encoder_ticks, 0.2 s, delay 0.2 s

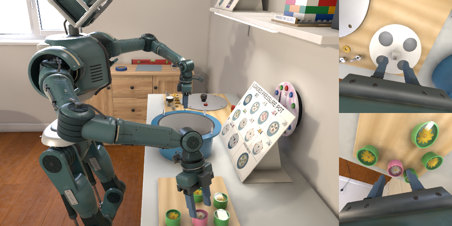R joints 76 57 -89 75 -108 69 -121, 554 -437 66, 20 -16 -97, 59 80 -1, 58. L joints 93 58 -108 99 -91 75 52, 459 308 93, 0 1 -100, 19 -98 -1, 42. Torso joints 466. Base. Camera 534 -1089 635, -10 91 -39, 99 12 1
2908,2699,1034,2907,817,2838,671,58,3102,2710,820,3180,1009,2898,2643,42,466,0,0,2048

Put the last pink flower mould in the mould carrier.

2896,2679,998,2877,821,2791,677,58,3104,2711,820,3180,1010,2899,2643,42,465,0,0,2048
